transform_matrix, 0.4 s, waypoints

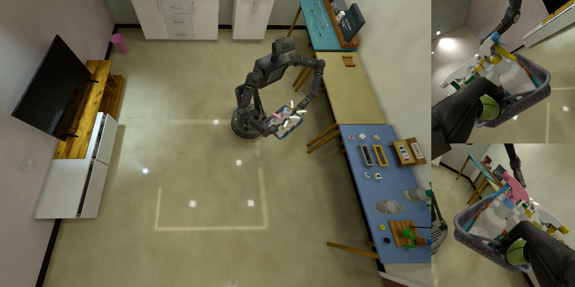R 482 -215 897, 2 33 -94, -15 93 32, 0, tips 16 44 123, 24 48 125, 6 45 122, -10 43 56, -22 42 51. L 427 138 898, 11 -31 -94, -13 94 -32, 0, tips 16 -48 123, 24 -52 125, 6 -48 124, -10 -43 56, -22 -42 51. Base. Camera 856 -1139 2482, -32 21 -93, 52 86 2
right matrix: -0.989 -0.149 0.021 0.482 -0.134 0.934 0.330 -0.215 -0.069 0.324 -0.944 0.897; gripper: 0.000; thumb: 0.016 0.044 0.123; index: 0.024 0.048 0.125; middle: 0.006 0.045 0.122; ring: -0.010 0.043 0.056; little: -0.022 0.042 0.051
left matrix: -0.985 -0.134 0.113 0.427 -0.163 0.936 -0.311 0.138 -0.064 -0.325 -0.944 0.898; gripper: 0.000; thumb: 0.016 -0.048 0.123; index: 0.024 -0.052 0.125; middle: 0.006 -0.048 0.124; ring: -0.010 -0.043 0.056; little: -0.022 -0.042 0.051
base: 0.000 0.000 0.000

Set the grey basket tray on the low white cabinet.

right matrix: -0.988 -0.153 0.020 0.483 -0.138 0.935 0.328 -0.213 -0.069 0.321 -0.944 0.897; thumb: 0.021 0.081 0.100; index: 0.016 0.026 0.113; middle: 0.004 0.031 0.112
left matrix: -0.985 -0.133 0.112 0.428 -0.162 0.936 -0.313 0.139 -0.063 -0.326 -0.943 0.898; thumb: 0.021 -0.085 0.097; index: 0.018 -0.033 0.114; middle: 0.003 -0.030 0.111; ring: -0.010 -0.043 0.055; little: -0.021 -0.041 0.051
base: -0.004 -0.004 -0.009
